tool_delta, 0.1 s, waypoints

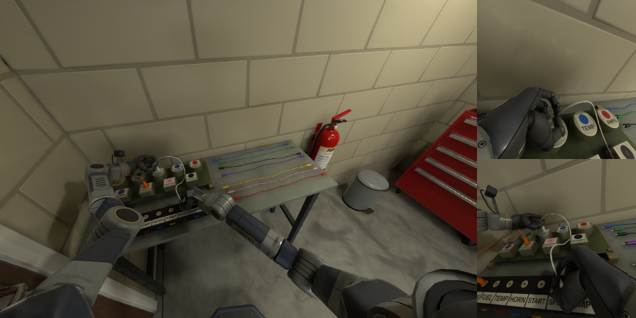R -241 569 374, -78 62 -11, -16 -2 99, 0, tips 18 37 105, 19 53 108, 6 43 70, -10 40 62, -21 39 56. L -396 542 566, 73 63 26, 33 2 -95, 0, tips 21 -39 105, 23 -51 107, 6 -43 70, -10 -40 62, -21 -39 56. Base. Camera 627, 0 66 75, 100 0 0

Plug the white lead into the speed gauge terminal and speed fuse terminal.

R488499507500498501500t500508497i501492496m500500497r500500497l501500499 L489501510499499500501t497497500i497504499m500500498r500500497l500500499 B500500500
